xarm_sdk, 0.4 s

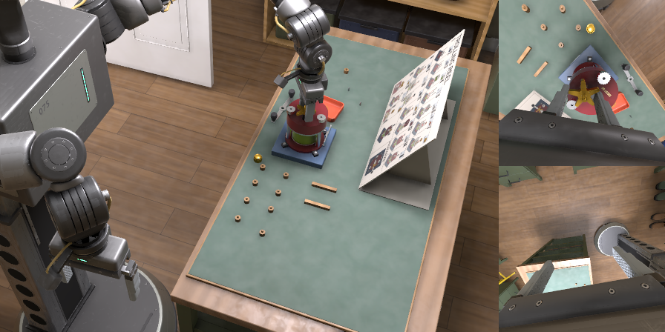R 440 -371 458, 0 0 -100, -99 -10 0, 110. L 554 427 181, 0 0 -100, -56 83 0, 47. Base. Camera 868 -813 1418, -23 61 -76, 93 37 2
right.set_servo_cartesian([440.4, -371.2, 458.3, -180.0, -0.1, -84.0])
right.set_gripper_position(850)
left.set_servo_cartesian([554.3, 426.8, 181.3, 179.9, 0.0, -146.1])
left.set_gripper_position(361)
base.move(0.0, 0.0, 0.0)

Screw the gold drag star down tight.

right.set_servo_cartesian([440.4, -370.9, 458.2, -180.0, -0.1, -84.0])
left.set_servo_cartesian([550.7, 426.9, 181.0, 179.9, 0.0, -201.7])
left.set_gripper_position(299)
